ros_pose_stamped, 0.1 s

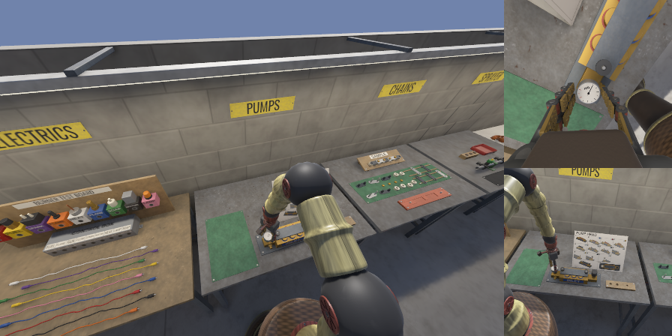R 500 134 101, 0 0 -100, -63 -78 0, 57. Base. Camera 61 200 1058, 72 5 -69, 7 -100 0
pose: {position: {x: 0.5004, y: 0.1340, z: 0.1014}, orientation: {x: 0.943, y: -0.334, z: 0.000, w: 0.002}}
gripper: {position: 0.0572}
base: {forward: 0.0000, left: 0.0000, turn_left: 0.000}

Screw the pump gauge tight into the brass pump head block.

pose: {position: {x: 0.4999, y: 0.1340, z: 0.1015}, orientation: {x: 0.996, y: -0.087, z: 0.000, w: 0.002}}
